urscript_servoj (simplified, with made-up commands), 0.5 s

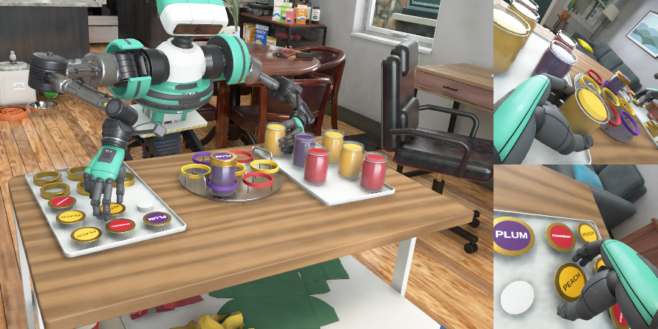R joints 134 72 -123 90 62 -70 74, 605 -507 27, 0 -1 -100, 64 -77 1, 72, tips 15 3 124, 24 90 125, 6 90 125, -10 40 66, -21 39 59. L joints 23 63 -20 122 115 -25 25, 499 98 57, -9 -97 -24, -100 10 0, 59, tips 16 -9 125, 21 -83 126, 4 -84 125, -12 -83 121, -27 -78 109. Torso joints 120. Base. Camera 1612 -965 580, -71 60 -37, 63 77 6
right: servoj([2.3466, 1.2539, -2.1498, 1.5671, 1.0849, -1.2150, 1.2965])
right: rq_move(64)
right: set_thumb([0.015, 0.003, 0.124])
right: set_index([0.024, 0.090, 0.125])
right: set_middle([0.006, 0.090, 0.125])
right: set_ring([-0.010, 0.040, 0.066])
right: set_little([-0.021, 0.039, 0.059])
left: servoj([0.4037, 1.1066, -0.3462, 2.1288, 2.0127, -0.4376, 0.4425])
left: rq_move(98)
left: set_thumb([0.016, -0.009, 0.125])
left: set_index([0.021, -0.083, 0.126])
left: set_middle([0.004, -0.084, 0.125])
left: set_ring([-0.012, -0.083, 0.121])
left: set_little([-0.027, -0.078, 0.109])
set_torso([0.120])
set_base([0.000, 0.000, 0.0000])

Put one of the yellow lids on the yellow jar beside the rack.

right: servoj([2.3470, 1.2539, -2.1496, 1.5680, 1.0842, -1.2156, 1.2968])
right: rq_move(104)
right: set_thumb([0.015, 0.010, 0.124])
right: set_index([0.024, 0.083, 0.125])
right: set_middle([0.006, 0.083, 0.125])
left: servoj([0.4040, 1.1066, -0.3459, 2.1280, 2.0138, -0.4386, 0.4429])
left: rq_move(137)
left: set_thumb([0.017, -0.051, 0.114])
left: set_index([0.020, -0.060, 0.122])
left: set_middle([0.005, -0.070, 0.123])
left: set_ring([-0.012, -0.079, 0.121])
left: set_little([-0.028, -0.079, 0.109])
set_base([0.000, 0.000, -0.0001])
